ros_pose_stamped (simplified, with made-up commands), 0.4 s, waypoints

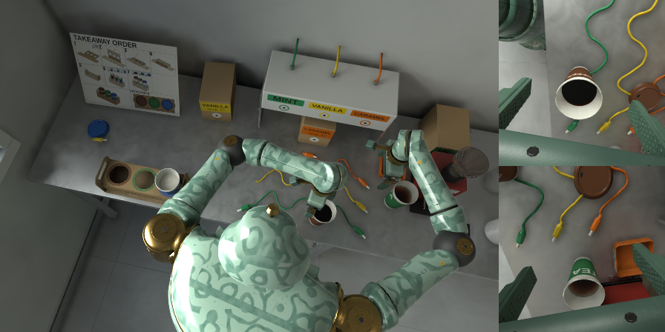R 543 -262 236, 1 1 -100, 97 24 1, 110. L 364 -84 231, 0 1 -100, 100 -1 0, 110. Base. Camera -4 6 1277, 35 13 -93, 38 -92 1
right_pose: {position: {x: 0.5435, y: -0.2619, z: 0.2356}, orientation: {x: 0.615, y: 0.788, z: 0.005, w: 0.000}}
right_gripper: {position: 0.1100}
left_pose: {position: {x: 0.3645, y: -0.0840, z: 0.2311}, orientation: {x: -0.710, y: -0.704, z: -0.004, w: 0.002}}
left_gripper: {position: 0.1099}
base: {forward: 0.0000, left: 0.0000, turn_left: 0.000}

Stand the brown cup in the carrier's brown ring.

right_pose: {position: {x: 0.5434, y: -0.2614, z: 0.2365}, orientation: {x: 0.615, y: 0.788, z: 0.004, w: 0.001}}
left_pose: {position: {x: 0.3645, y: -0.0840, z: 0.2311}, orientation: {x: -0.712, y: -0.702, z: 0.003, w: 0.003}}
left_gripper: {position: 0.1100}
base: {forward: 0.0095, left: -0.0416, turn_left: -0.021}
